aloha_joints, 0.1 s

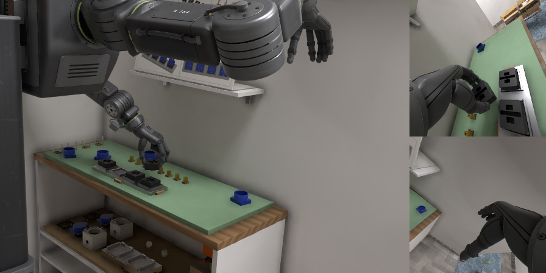R joints -60 81 87 125 85 -81 26, 400 -405 455, 0 0 -100, 100 0 0, 81, tips 13 -10 103, 18 89 104, 3 90 105, -11 90 102, -24 88 86. L joints 61 48 -105 105 32 -23 31, 441 100 83, 10 -4 -99, -54 84 -9, 41, tips 13 -11 105, 20 -65 105, 5 -65 105, -9 -35 47, -18 -35 43. Torso joints 918. Base. Camera -501 -945 550, 72 64 -26, 68 -73 6
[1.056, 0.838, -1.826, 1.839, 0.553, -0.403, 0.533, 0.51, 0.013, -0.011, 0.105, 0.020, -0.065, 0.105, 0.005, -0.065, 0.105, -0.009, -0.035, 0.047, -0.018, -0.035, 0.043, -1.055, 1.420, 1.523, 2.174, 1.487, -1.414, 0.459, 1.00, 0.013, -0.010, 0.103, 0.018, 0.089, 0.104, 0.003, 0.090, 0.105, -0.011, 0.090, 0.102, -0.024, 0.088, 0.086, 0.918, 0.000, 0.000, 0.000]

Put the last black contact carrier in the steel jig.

[1.340, 0.899, -2.208, 1.844, 0.785, -0.110, 0.260, 0.33, 0.014, -0.028, 0.102, 0.020, -0.058, 0.104, 0.005, -0.057, 0.103, -0.009, -0.036, 0.047, -0.018, -0.035, 0.042, -1.055, 1.420, 1.522, 2.174, 1.487, -1.414, 0.459, 1.00, 0.013, -0.010, 0.103, 0.018, 0.089, 0.104, 0.003, 0.090, 0.105, -0.011, 0.090, 0.102, -0.024, 0.088, 0.086, 0.918, 0.000, 0.000, 0.000]
